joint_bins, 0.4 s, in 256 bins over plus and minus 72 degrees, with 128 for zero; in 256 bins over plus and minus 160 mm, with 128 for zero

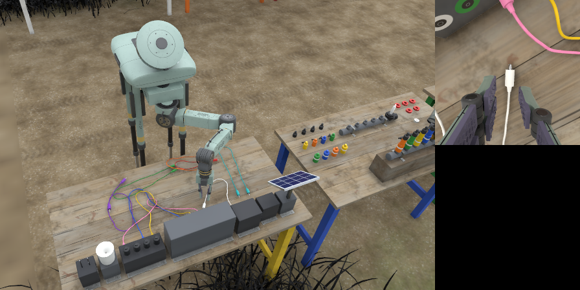R joints -54 97 75 102 -93 -94 -18, 759 12 910, 19 -4 -98, -52 -85 -6, 26. Torso joints 597. Base. Camera 1762 -496 2399, -62 34 -71, 42 91 7

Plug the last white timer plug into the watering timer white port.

126 123 132 132 133 132 129 55 129 128 128 128
